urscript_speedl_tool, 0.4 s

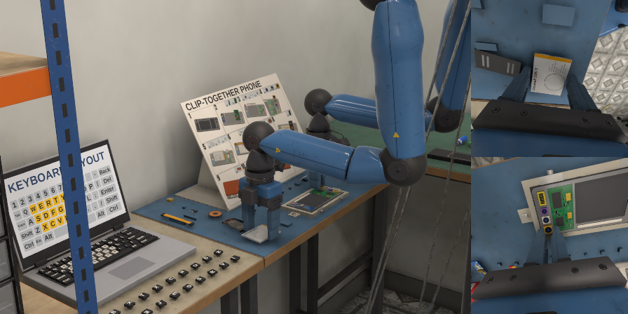R 203 681 1710, 0 100 0, -62 0 -78, 13. L 40 685 1437, 0 100 0, 72 0 -69, 65. Base. Camera 706, -1 33 94, 100 3 0

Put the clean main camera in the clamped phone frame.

speedl(in_tool([0.000, 0.000, 0.000, 0.02, 0.01, 0.00]), a=5) # right
rq_move(179) # right
speedl(in_tool([0.000, 0.000, 0.000, 0.00, 0.00, 0.00]), a=5) # left
rq_move(109) # left
set_base([0.000, 0.000, 0.000])
